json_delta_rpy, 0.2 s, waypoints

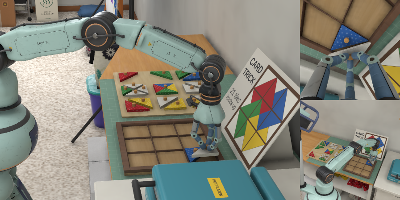R 634 -260 63, 0 0 -100, 100 -1 0, 8, tips 0 -11 146, 11 6 146, -10 6 146. Base. Camera 253 -1570 842, 14 90 -42, 99 -14 2

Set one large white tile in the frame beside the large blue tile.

{"arm": {"position": {"x": 0.7, "y": -0.8, "z": -7.7}, "rotation": {"roll": 0.1, "pitch": -0.1, "yaw": 0.3}, "grip": 0.00, "thumb": {"thumb_x": 0.0, "thumb_y": 13.1, "thumb_z": -7.1}, "index": {"index_x": -18.5, "index_y": -10.9, "index_z": -11.5}, "middle": {"middle_x": 17.1, "middle_y": -9.2, "middle_z": -10.9}}, "base": {"forward": -0.2, "left": -0.1, "turn_left": 0.0}}
